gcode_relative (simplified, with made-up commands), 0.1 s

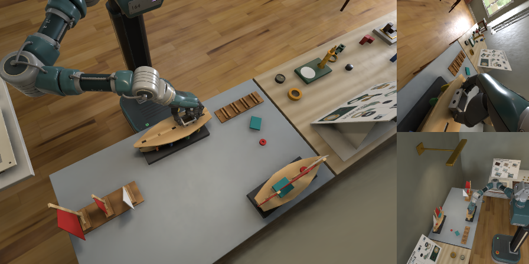R 541 -68 123, 37 -3 -93, 6 100 0, 44, tips 15 15 124, 24 75 125, 7 75 125, -10 42 56, -22 41 51. Base. Camera 874 -294 825, -34 29 -89, 55 83 6

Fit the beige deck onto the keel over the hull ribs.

G91 G1 X-0.3 Y-0.4 Z-1.3 A0.3 B-0.1 C0.0 S30.0
